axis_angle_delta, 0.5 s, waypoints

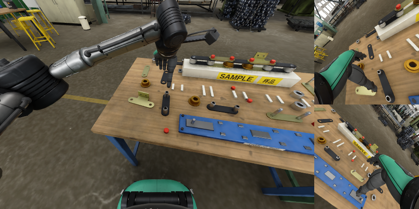R 339 -490 260, 0 0 -100, 100 0 0, 96, tips 15 -12 123, 21 106 124, 4 106 125, -13 107 122, -28 104 102. L 531 -45 133, 0 0 -100, -100 0 0, 96, tips 15 12 123, 21 -106 124, 4 -106 125, -13 -107 122, -28 -104 102. Base. Head 0 40. Camera 162 0 390, 64 0 -77, 0 -100 0

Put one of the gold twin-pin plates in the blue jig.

right position: 0.0 0.0 0.0; gripper: 7.4; index: -0.6 0.0 0.0; middle: 0.1 -6.0 -3.6; ring: 0.2 -6.0 -2.8; little: 0.5 -5.0 -0.4
left position: 0.0 0.0 0.0
head: 0.2 0.0
